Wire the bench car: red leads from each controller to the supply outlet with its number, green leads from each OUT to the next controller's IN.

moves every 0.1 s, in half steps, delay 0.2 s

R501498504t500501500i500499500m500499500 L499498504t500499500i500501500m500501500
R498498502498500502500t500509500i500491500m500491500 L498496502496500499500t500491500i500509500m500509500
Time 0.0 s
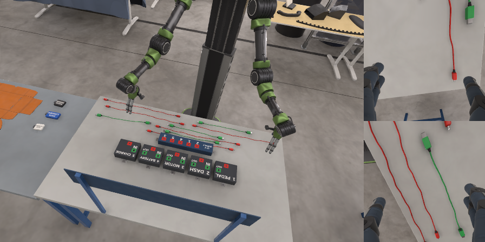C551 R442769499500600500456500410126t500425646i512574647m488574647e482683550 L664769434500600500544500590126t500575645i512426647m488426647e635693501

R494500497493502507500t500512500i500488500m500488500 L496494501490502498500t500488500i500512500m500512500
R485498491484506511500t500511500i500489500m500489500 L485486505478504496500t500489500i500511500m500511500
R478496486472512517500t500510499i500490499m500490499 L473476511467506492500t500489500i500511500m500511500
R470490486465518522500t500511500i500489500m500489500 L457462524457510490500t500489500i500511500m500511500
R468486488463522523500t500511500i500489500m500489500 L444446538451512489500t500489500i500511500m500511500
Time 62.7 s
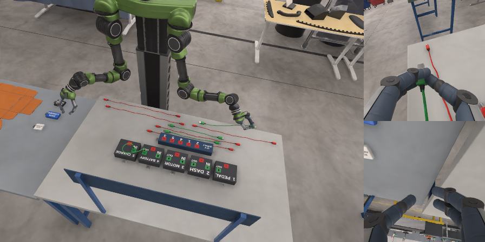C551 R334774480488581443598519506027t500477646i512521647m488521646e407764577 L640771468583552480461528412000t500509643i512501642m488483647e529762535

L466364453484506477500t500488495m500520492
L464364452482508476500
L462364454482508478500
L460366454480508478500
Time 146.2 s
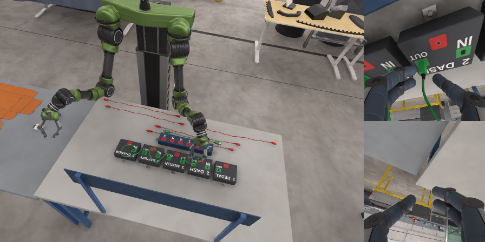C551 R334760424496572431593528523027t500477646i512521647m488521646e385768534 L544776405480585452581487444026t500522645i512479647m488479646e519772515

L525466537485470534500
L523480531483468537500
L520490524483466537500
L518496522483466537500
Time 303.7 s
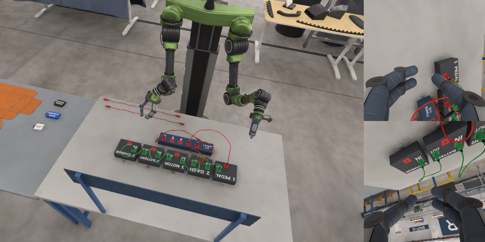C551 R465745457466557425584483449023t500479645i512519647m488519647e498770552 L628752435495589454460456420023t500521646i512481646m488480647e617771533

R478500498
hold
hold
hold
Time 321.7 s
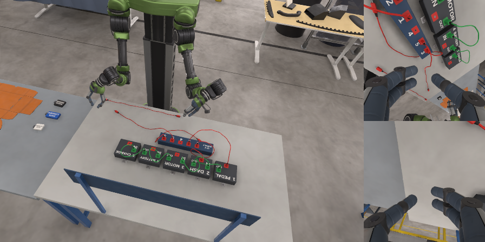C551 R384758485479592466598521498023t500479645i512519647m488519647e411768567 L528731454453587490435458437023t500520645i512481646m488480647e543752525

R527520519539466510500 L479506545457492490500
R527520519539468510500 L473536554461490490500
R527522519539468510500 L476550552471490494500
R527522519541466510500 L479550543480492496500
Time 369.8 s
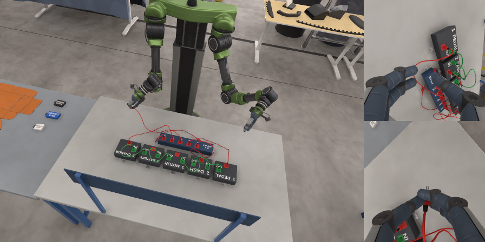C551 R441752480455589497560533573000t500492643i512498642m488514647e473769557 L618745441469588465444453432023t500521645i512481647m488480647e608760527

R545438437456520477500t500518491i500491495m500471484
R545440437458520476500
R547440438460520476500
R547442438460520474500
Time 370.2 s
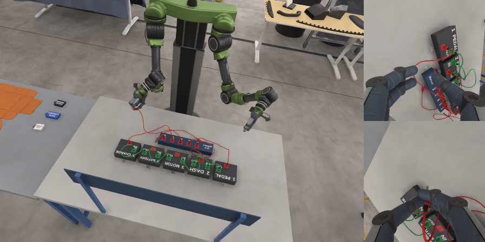C551 R449743470464591481571540557000t500492644i512498642m488514647e475765549 L618745441469588465444453432023t500521645i512481647m488480647e608760527

R547444438462520474500
R547446438462520474500
R549452438465522473500
R548464440466522473500
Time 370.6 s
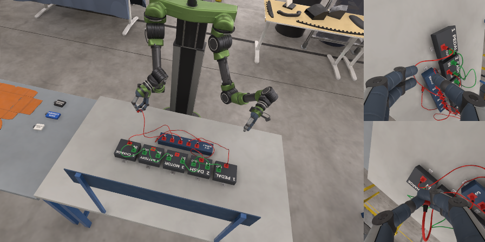C551 R456735459473590465582540541000t500492644i512498642m488514647e478760541 L618745441469588465444453432023t500521645i512481647m488480647e608760527

R548480440470522474500
R548510440474524475500
R548542440476524477500
R549572438478526477500
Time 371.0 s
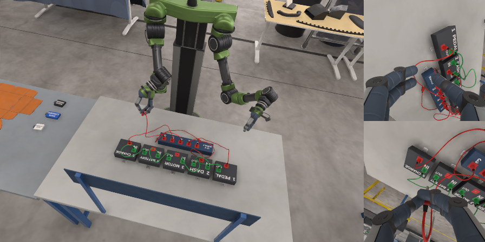C551 R464730449481586453591534524000t500492644i512498642m488514647e481755535 L618745441469588465444453432023t500521645i512481647m488480647e608760527

R551594438480526478500
R549606438479526480500t500517492
R548612442481526482500
R543612447483526484500
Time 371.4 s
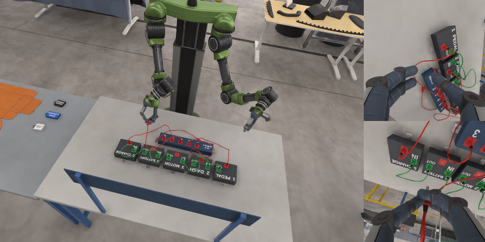C551 R472740439484583446597524508000t500492644i512498642m488514647e483754535 L618745441469588465444453432023t500521645i512481647m488480647e608761527

R537610456484522487500
R526606472488516489500
R514604489
R506598499497504495500
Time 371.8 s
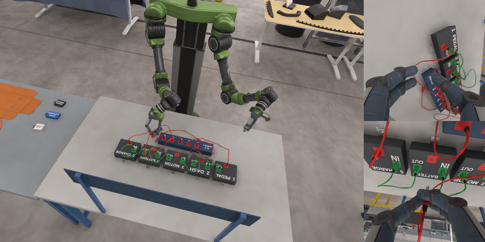C551 R479757431483579441598517493000t500492644i512497642m488513647e486756537 L618745441469588465444453432023t500521645i512481647m488480647e608761527

R501590506t500518491m500471483
R498574508
R498554508
R499532506t500523486m500477490
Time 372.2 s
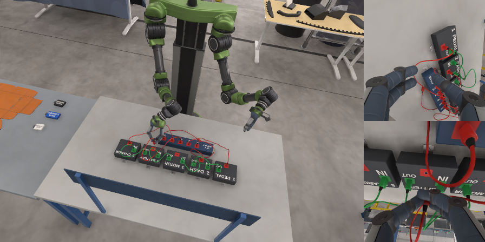C551 R480772430483578440599514490000t500492644i512497642m488513647e485758541 L618745441469588465444453432023t500521645i512481647m488480647e608761527

hold
hold
hold
hold
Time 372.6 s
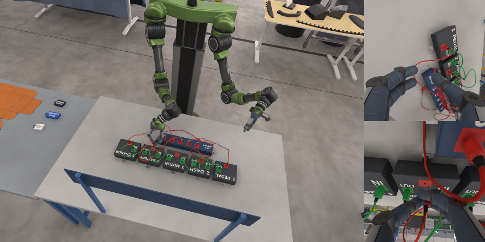C551 R480778430483578440599514490000t500493643i512497642m488514647e485760543 L618745441469588465444453432023t500521645i512481647m488480647e608761527

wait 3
R497496504
hold
hold
R498498502
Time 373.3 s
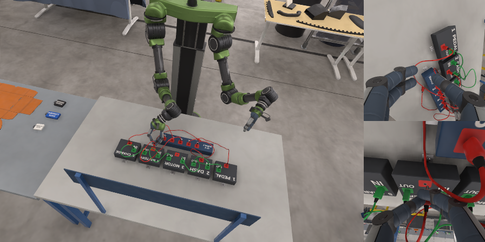C551 R480778430483578440599514490000t500493643i512497642m488515648e485760543 L618745441469588465444453432023t500521645i512481647m488480647e608761527

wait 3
R491506494490500498500
R486514487484500499500
R484520489484500499500
R489520494
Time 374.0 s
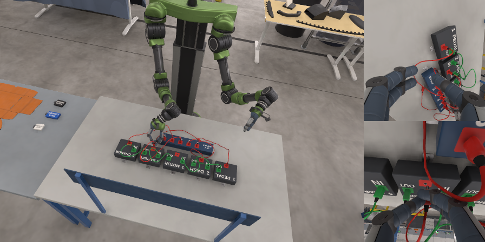C551 R480778430483578439599514490000t500493643i512497642m488515648e485760543 L618745441469588465444453432023t500521645i512481647m488480647e608761527

R494516499
R498514500
hold
R500506502
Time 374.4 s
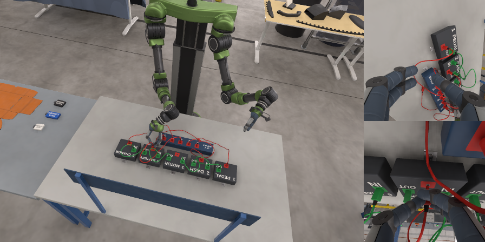C551 R478780428484574435599513489000t500493643i512497642m488515648e483762545 L618745441469588465444453432023t500521645i512481647m488480647e608761527

hold
hold
R496508499502500500500t500524485i500488493m500471486
R495512495t500529480i500483489m500467482
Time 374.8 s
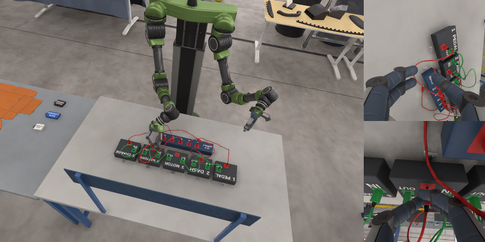C551 R478781428484573434599512489000t500494642i512497642m488515648e483762545 L618745441469588465444453432023t500521645i512481647m488480647e608760527

R493518495t500530479m500466481
R494520497i500483489
R494518499
hold
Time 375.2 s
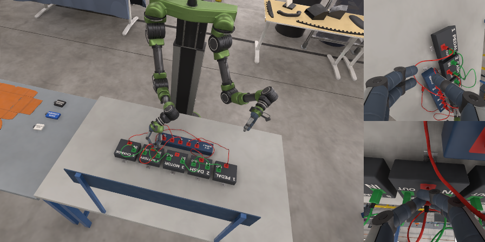C551 R478782427484573434599513489000t500494642i512496641m488515648e483761544 L618745441469588465444453432023t500521645i512481647m488480647e608760527

hold
hold
R498506502t500526482i500487491m500468483
R499498504t500513493i500499498m500480491
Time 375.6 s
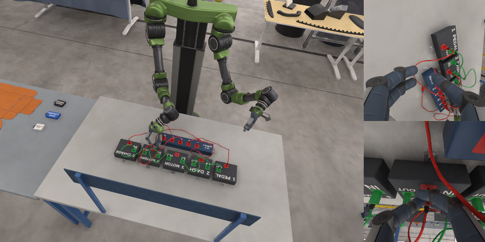C551 R478783427484573434599512489000t500495642i512496641m488515648e483761544 L618745441469588465444453432023t500521645i512481647m488480647e608760527

Rt500496502i500513504m500494497
R498496502502500500500t500489504i500518505m500499499 L498498502
R498490500t500488504
R500482498t500492503i500518506
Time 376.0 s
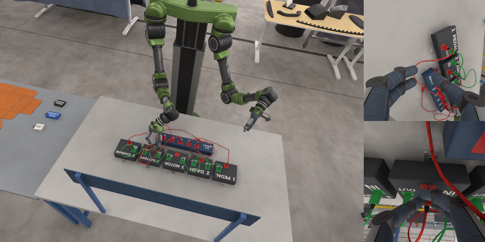C551 R478782427484574434599512489000t500494642i512499641m488516648e483761544 L618745441469588465444453432023t500521645i512481647m488480647e608761527

R503474496t500497501i500519507m500494498
R503470496i500521507m500492497
R505474497i500523507m500490496
Ri500525507m500489496
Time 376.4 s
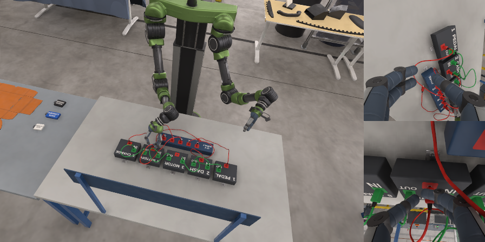C551 R477781427483574435599513489012t500483646i512503642m488522649e483761544 L617745441469588465444453432023t500521645i512481647m488480647e608761527

Ri500520505m500490497
Ri500505501m500497499
Ri500492498m500502501
Ri500488498m500504502
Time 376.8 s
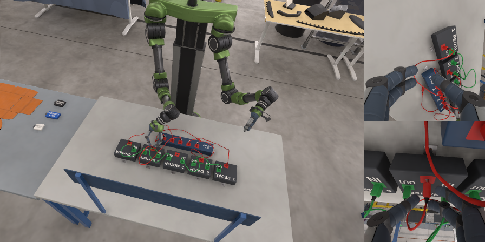C551 R478778427483574435599513490019t500483646i512527649m488511645e484760543 L618745441469588465444453431023t500521645i512481647m488480647e608761527

Rt500502500i500493498m500503502
Rt500506500i500492499m500497501
Ri500493499m500495500
Rt500506500m500494500
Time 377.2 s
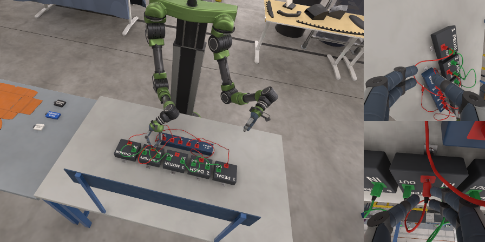C551 R478778427484574435599513490014t500484646i512518647m488514647e484760543 L618745441469588465444453432023t500521645i512481647m488480647e608761527

R498498502t500506500i500494500m500494500
Rt500502499i500498499m500499499
Rt500507497i500495498m500496498
hold
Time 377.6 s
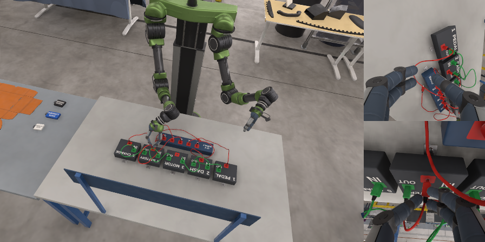C551 R478778427484574435599513490006t500489647i512513647m488510647e484760543 L618745441469588465444453432023t500521645i512481647m488480647e608761527

Rt500507497i500494498m500495498
Rt500505498
R500502502
R500506502m500495499
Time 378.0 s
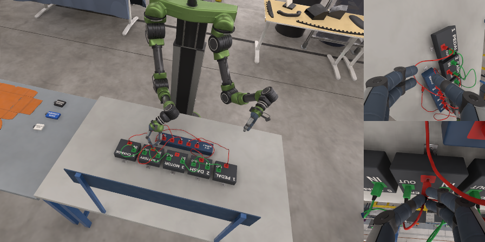C551 R478778427483574435599513490000t500493644i512510646m488508646e484760543 L618745441469588465444453432023t500521645i512481647m488480647e608761527

R498508502t500505498i500495498m500495498
R498510502m500495498
Rt500507497i500494498m500495498
Rt500508497m500494498
Rt500509496i500493497m500494497
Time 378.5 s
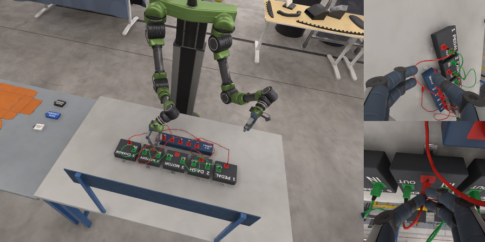C551 R478778427483574434599513489000t500493645i512510646m488507646e484760543 L618745441469588465444453432023t500521645i512481647m488480647e608760527

Rm500493497
Rt500510495i500492497
hold
R502512502t500512494i500491496m500492496
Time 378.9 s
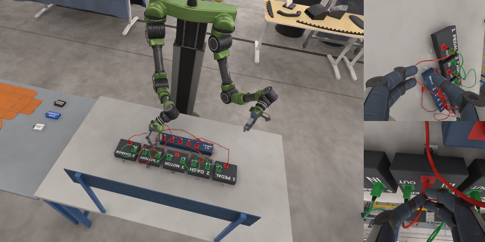C551 R478779426483574434599513489000t500493645i512509646m488506646e484760543 L618745441469588465444453432023t500521645i512481647m488480647e608761527

R504516501
R508520502t500514493i500489496m500491496
R512526502
R512530502
R510534502
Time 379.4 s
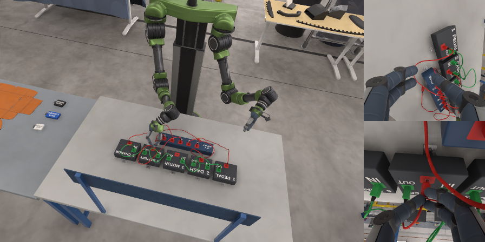C551 R478779426483573434599513489000t500492645i512509646m488505645e484760543 L618745441469588465444453432023t500521645i512481647m488480647e608760527

R507534503
R507534503
R506532503
hold
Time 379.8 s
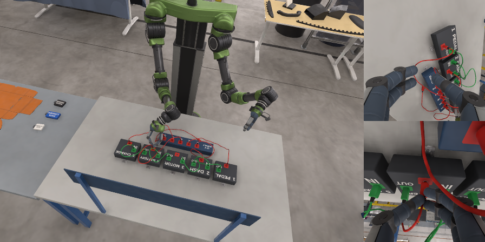C551 R479780427482573433598514489000t500492644i512508646m488505645e484760543 L618745442469588465444453432023t500521645i512481647m488480647e608760527

hold
hold
hold
R506532501
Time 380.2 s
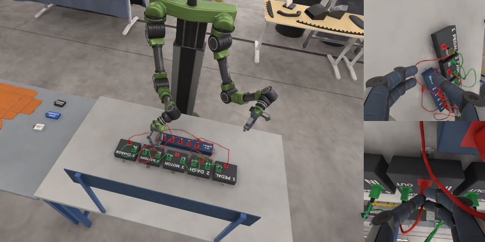C551 R480780427482572433598514489000t500491644i512507646m488505645e485761543 L618745442469588465444453432023t500521645i512481647m488480647e608760527

R508534502
R508534500
R507534495
R503534494
